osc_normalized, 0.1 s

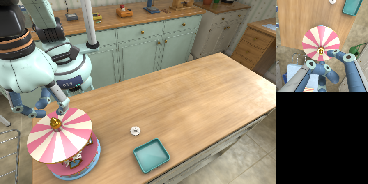R 559 -22 268, 1 0 -100, 96 -27 1, 33, tips 0 28 99, 20 12 147, -19 11 147. Base. Camera 842 59 548, -62 33 -71, 45 89 3

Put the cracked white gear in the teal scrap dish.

[0.000, 0.113, -0.077, 0.013, -0.041, 0.079, 0.54, 0.000, 0.000, 0.000, 0.000, 0.000, 0.000, 0.000, 0.000, 0.000, 0.000, 0.000, 0.000]
